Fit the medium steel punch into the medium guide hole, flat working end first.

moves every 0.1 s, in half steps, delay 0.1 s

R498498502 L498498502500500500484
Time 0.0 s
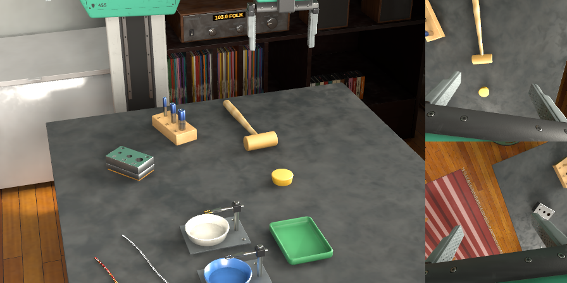C529 R403606593500600500600500509110e326564643 L534633591500600499600500509110e586589669

L486502505
L467510509500498500468
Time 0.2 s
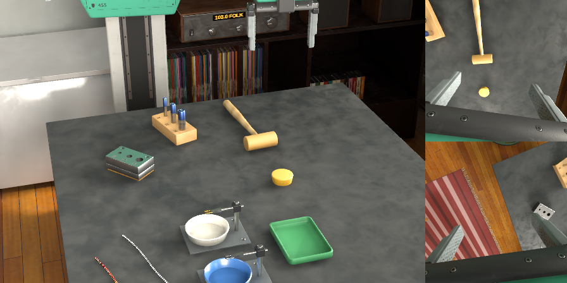C529 R403606593500600500600500509110e326564643 L533633592500600500600500509110e586589668

L439520516
L416528520500498500462
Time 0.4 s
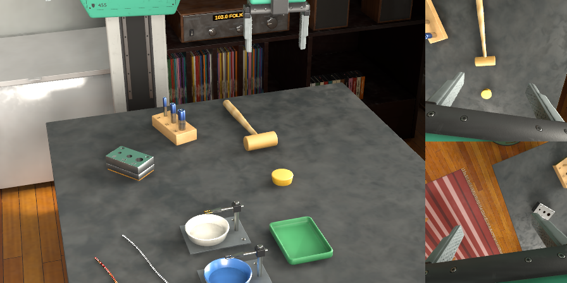C529 R403606593500600500600500509110e326564643 L529634592500600500600500510089e586590668

L404532523500498500500
L398534526500498500484e464502457
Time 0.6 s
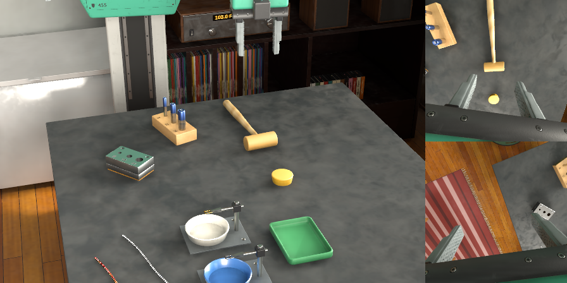C529 R403606593500600500600500509110e326564643 L520638595500600500599500510062e583590665

L396534526500496500500
L396534524500496500484
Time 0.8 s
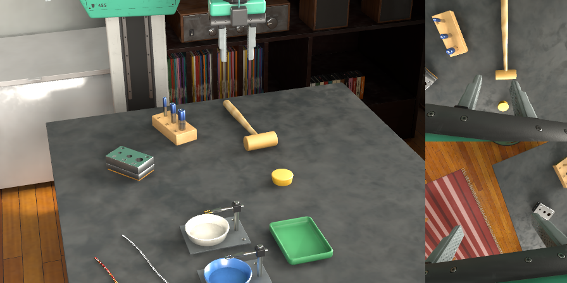C529 R403606593500600500600500509110e326564643 L506643598501600500599500512045e578591658

L398538524
L400542524500498502500
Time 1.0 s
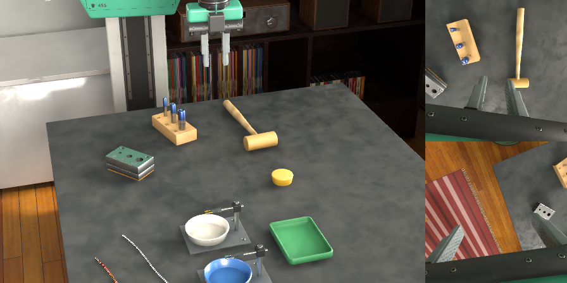C529 R403606593500600500600500509110e326564643 L495647600501600500599499512029e572592652

L410548523
L426554519500498500500e452518460
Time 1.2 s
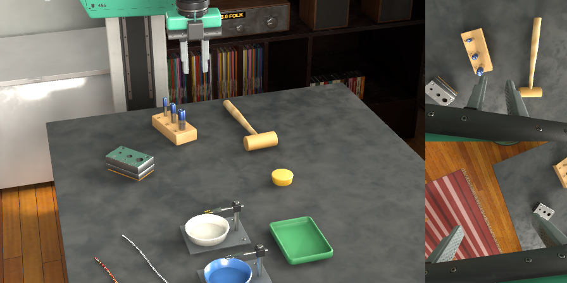C529 R403606593500600500600500509110e326564643 L487651602500600500599500513029e569593650

L449552515
L471542509
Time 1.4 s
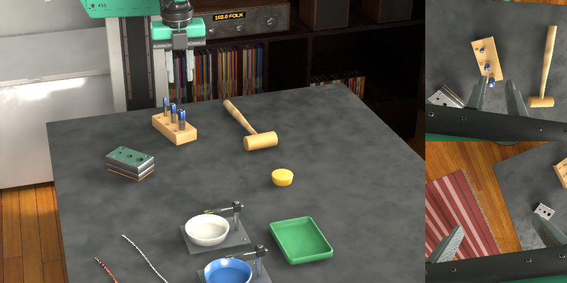C529 R403606593500600500600500509110e326564643 L479657604501600500599499514029e564595645

L490526505
hold
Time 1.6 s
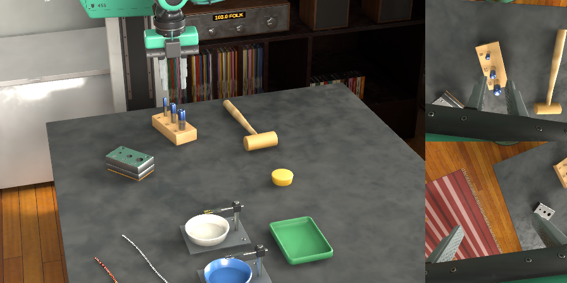C529 R403606593500600500600500509110e326564643 L477661604501600500599499514029e561597643

R502498504
L500498502
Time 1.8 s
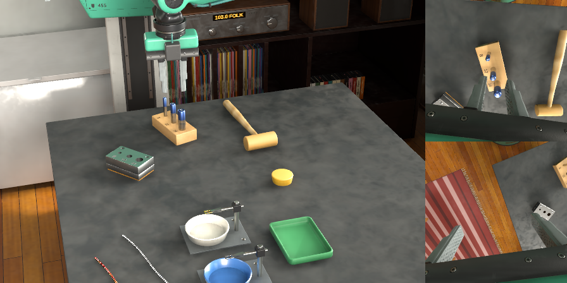C529 R403606593500600500600500509110e326564643 L477662605500600500599500514029e561598643

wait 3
L502498504
hold
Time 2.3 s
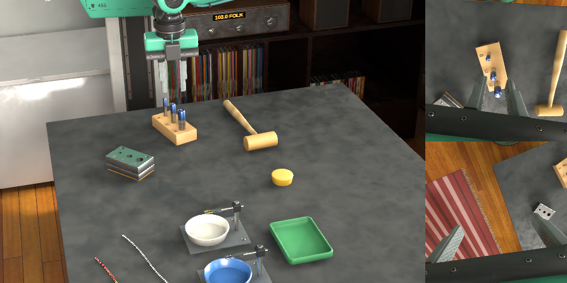C529 R403606593500600500600500509110e326564643 L477662605500600500599500514029e561598643

hold
L500500500
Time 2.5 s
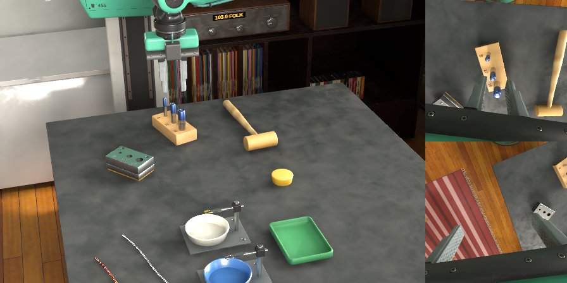C529 R403606593500600500600500509110e326564643 L477662605500600500599500514029e561598643

L498512496
L495528492
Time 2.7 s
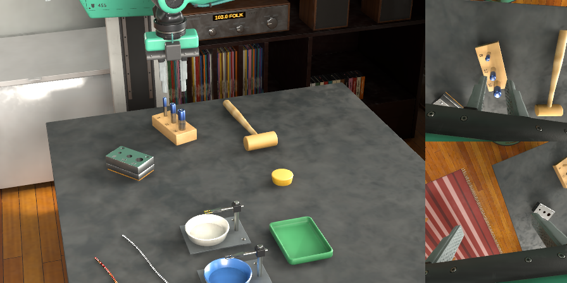C529 R403606593500600500600500509110e326564643 L477663604500600500599500514029e561598643

L495544490498498502500
L497548494
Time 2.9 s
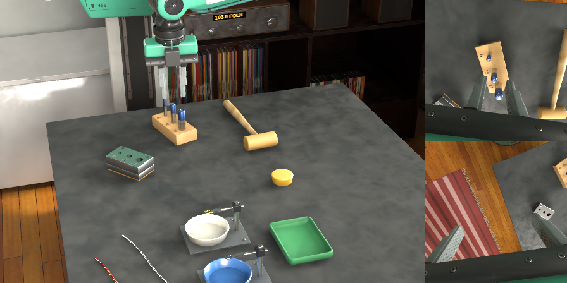C529 R403606593500600500600500509110e326564643 L477666603500600500599500514029e561599642

L500540500
L500526502
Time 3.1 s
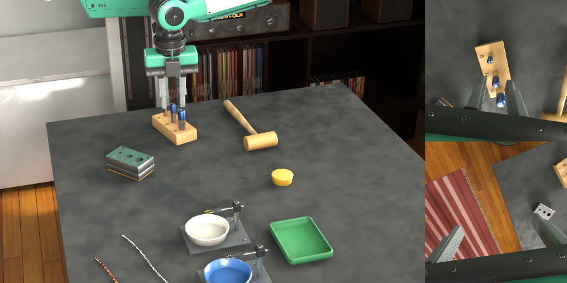C529 R403606593500600500600500509110e326564643 L476673603499600500599501515029e560604642

L500512502
hold
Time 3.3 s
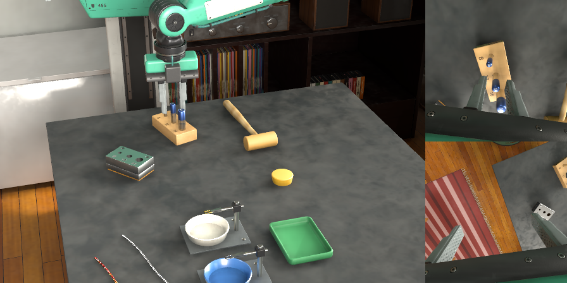C529 R403606593500600500600500509110e326564643 L476674603499600500599501515029e560604642

hold
L500498502500500500470
hold
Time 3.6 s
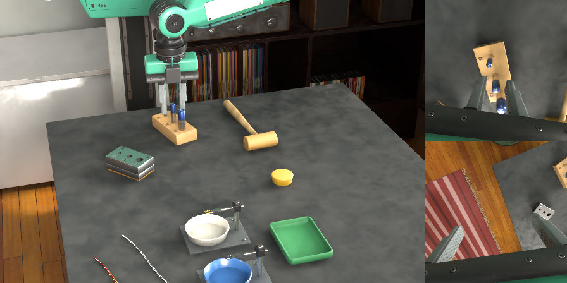C529 R403606593500600500600500509110e326564643 L476674603499600499599501515029e560605642

hold
hold
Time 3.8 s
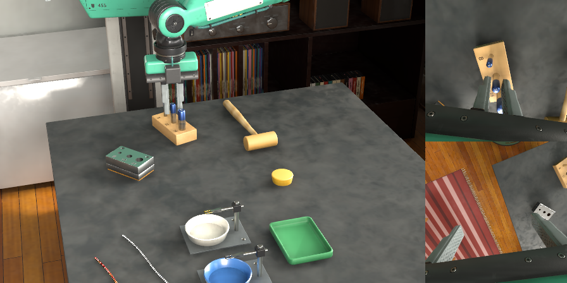C529 R403606593500600500600500509110e326564643 L476674603499600500599501515011e560605642

hold
hold
L500486502
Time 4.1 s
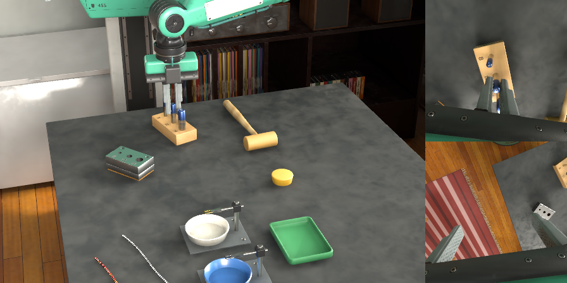C529 R403606593500600500600500509110e326564643 L476674603500600500599501515011e560605642

L500466502
R500498502 L497444494
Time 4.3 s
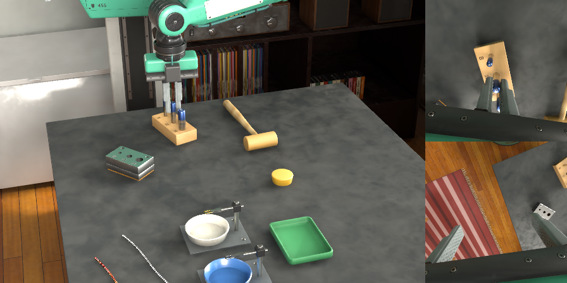C529 R403606593500600500600500509110e326564643 L476671603499600499599501515011e560603642

L490430479498500504500
L480438456499500510500e481474490
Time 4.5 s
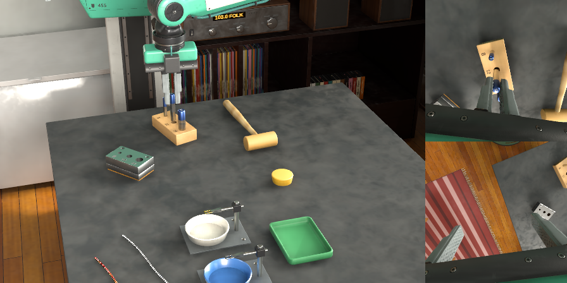C529 R403606593500600500600500509110e326564643 L476666601499600499599501515011e560602642

L467468429499500514500e468496481
L459490410498500516500e453514472
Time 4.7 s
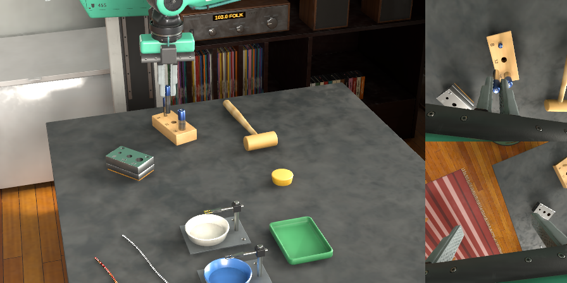C529 R403606593500600500600500509110e326564643 L472660593493600499599507515011e556599640

L457500406496500517500
L457502408496500518500
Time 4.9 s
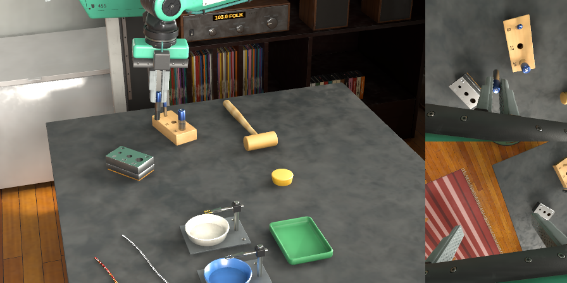C529 R403606593500600500600500509110e326565643 L467660582487599499598513515011e551601637

L459504412496500517500
L464510423495500515500
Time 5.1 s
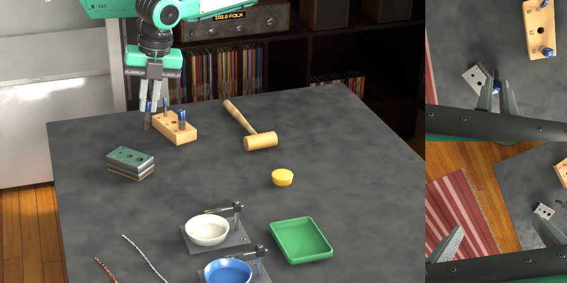C529 R403606593500600500600500509110e326565643 L463660573481598498597519515011e545603634

L470518441495500511500
L482522464497500506500
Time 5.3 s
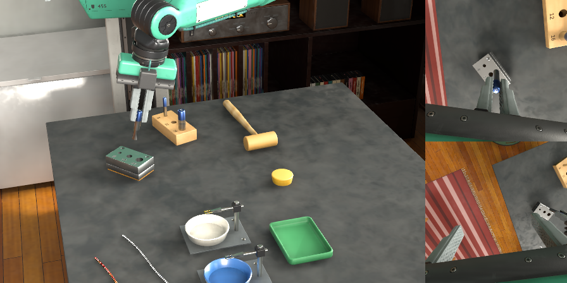C529 R403606593500600500600500509110e326565643 L459662566477597497596523514011e540606632

L492524485
L500518496
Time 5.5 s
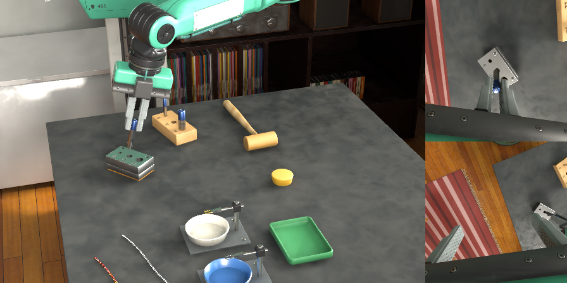C529 R403606593500600500600500509110e326565643 L458664564476597497596524514011e538607631

hold
hold
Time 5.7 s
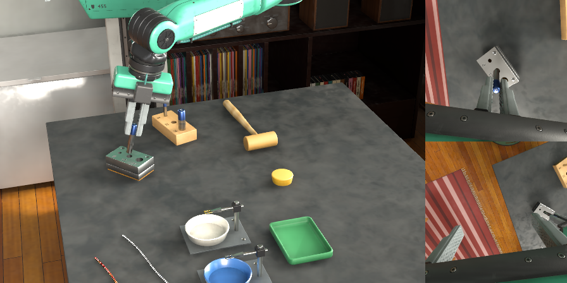C529 R403606593500600500600500509110e326565643 L458666563476597496596524514011e538608631

hold
L500500504
L498504502
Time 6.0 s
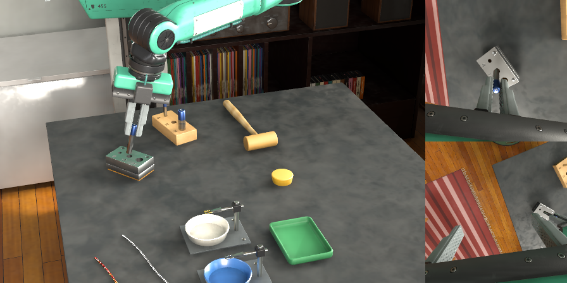C529 R403606593500600500600500509110e326565643 L458666563476597496596524514011e538609631

L498508500
L498508502
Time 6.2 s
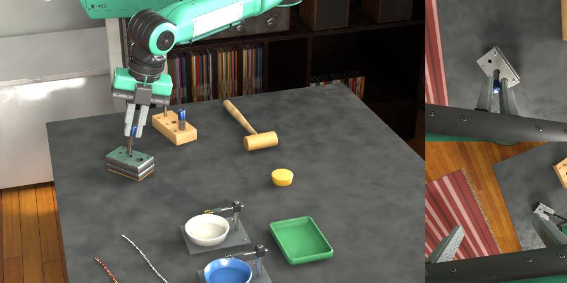C529 R403606593500600500600500509110e326565643 L458667563476597496596524514011e538609631

L500508502
L504506502
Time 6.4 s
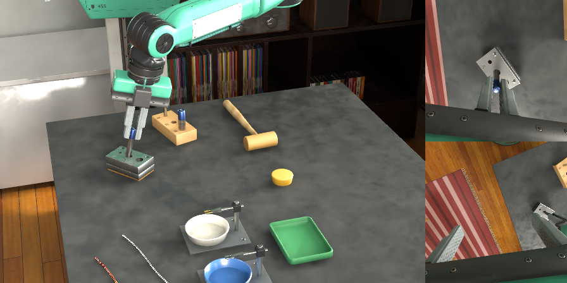C529 R403606593500600500600500509110e326565643 L457668563476597496596524514011e537609631

L506504503
L506500503
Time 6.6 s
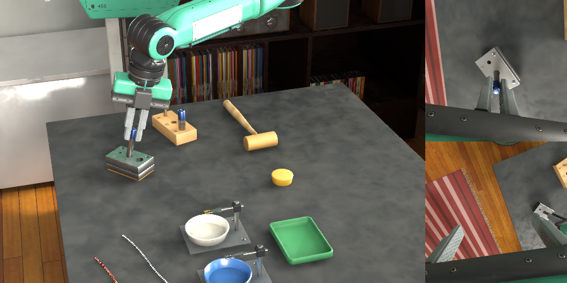C529 R403606593500600500600500509110e326565643 L458669563476597496596525514011e538610631

L504500504500500498500
L504500502501500494500
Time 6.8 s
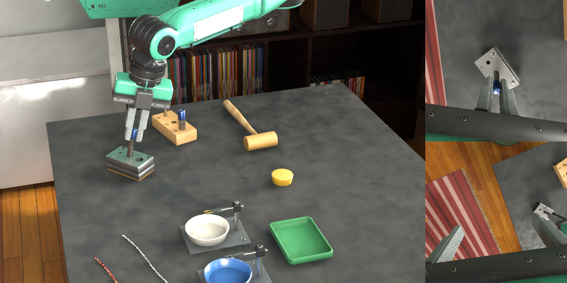C529 R403606593500600500600500509110e326565643 L458669563476597496596525514011e538610631

L500498500503500486500
L498498500502500482500
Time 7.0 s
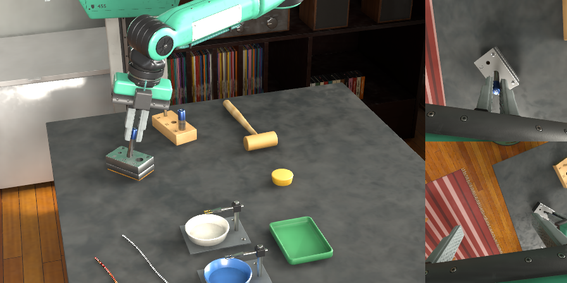C529 R403606593500600500600500509110e326565643 L458669563478597497596522514011e537610631

L496498500502500482500
L496500502502500484500
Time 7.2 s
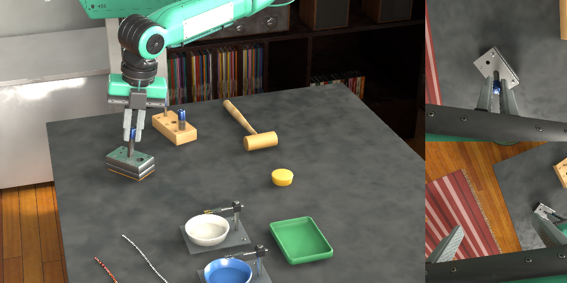C529 R403606593500600500600500509110e326565643 L457669563485599498598515514011e533608630

L496498502502500484500
L496498500502500484500
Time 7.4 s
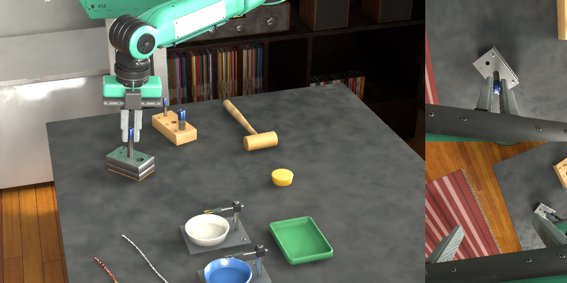C529 R403606593500600500600500509110e326565643 L457670563491600499599509514011e529607629

L494500501502500484500
L496504502
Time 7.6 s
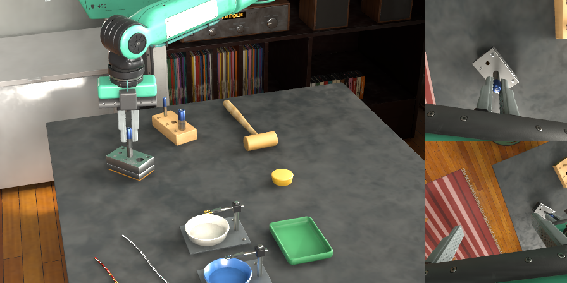C529 R403606593500600500600500509110e326565643 L456669563498600500599502514011e525606628

L498506502500500496500
L500506502500500498500
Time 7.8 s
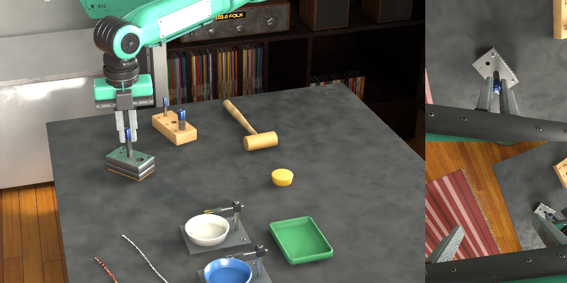C529 R403606593500600500600500509110e326565643 L456670563501600500599499515011e522605627

hold
L502506502502500502500
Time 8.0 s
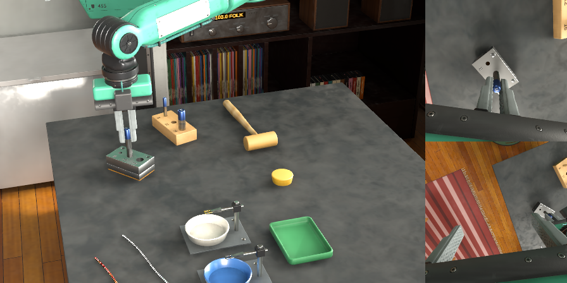C529 R403606593500600500600500509110e326565643 L456670563502600500599498515011e521605627

L504506502502500504500
L504506504498500504500
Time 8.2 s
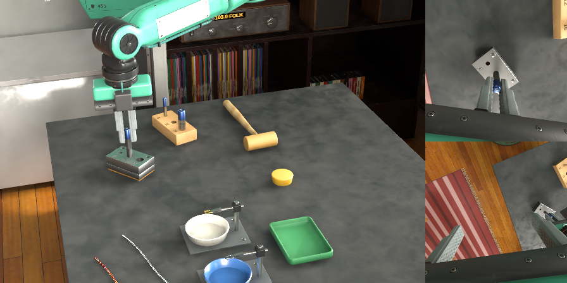C529 R403606593500600500600500509110e326565643 L456670563501600501599498515011e521605627

L504506504496500504500
L503506506496500500500
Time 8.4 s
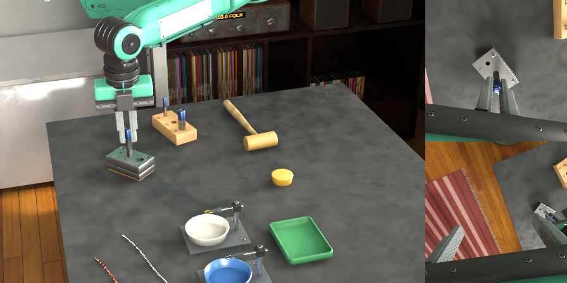C529 R403606593500600500600500509110e326565643 L456670563500600500599500515011e522605627

L501508506496500496500
L500512504500502498500
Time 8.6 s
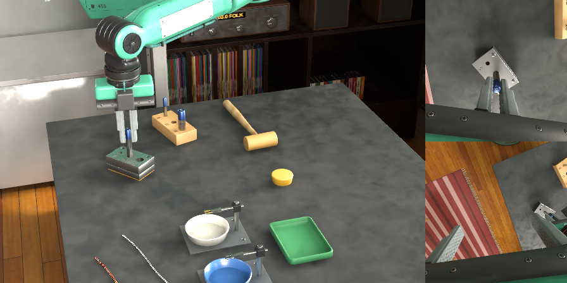C529 R403606593500600500600500509110e326565643 L456670563500600499599500515011e523605628

L500516504
L502496502498498500500
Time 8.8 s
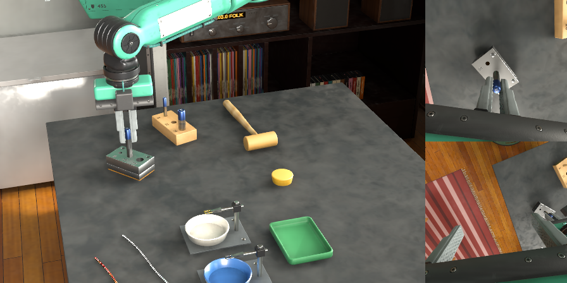C529 R403606593500600500600500509110e326565643 L456670563501600499599500514011e523605627

L502494502498498500500
hold
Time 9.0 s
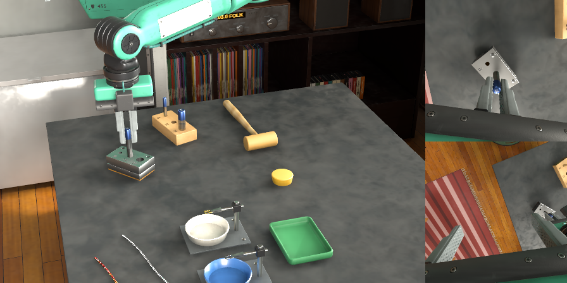C529 R403606593500600500600500509110e326565643 L456670563501600499599499515011e523605628

hold
hold
